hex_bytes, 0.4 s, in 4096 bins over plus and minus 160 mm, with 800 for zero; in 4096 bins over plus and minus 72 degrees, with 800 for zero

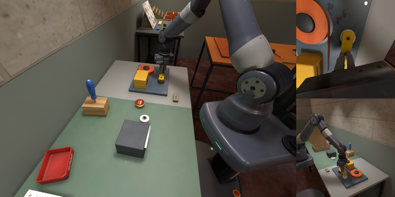R 108 462 762, 0 100 0, 96 0 28, 10. Base. Camera 534, 2 68 73, 100 -3 0

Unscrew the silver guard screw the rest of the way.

8008008008017FD879EF2800800800
